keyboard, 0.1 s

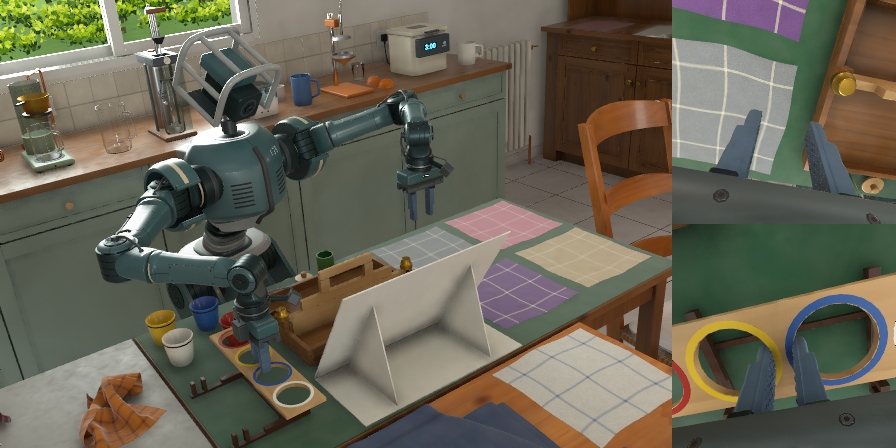R -224 821 1175, 0 100 0, 55 0 -84, 16. L 155 711 1623, 0 100 0, -85 0 -52, 39. Base. Camera 901, -4 41 91, 100 9 0

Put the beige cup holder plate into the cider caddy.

R> r12 w2 e1 x16
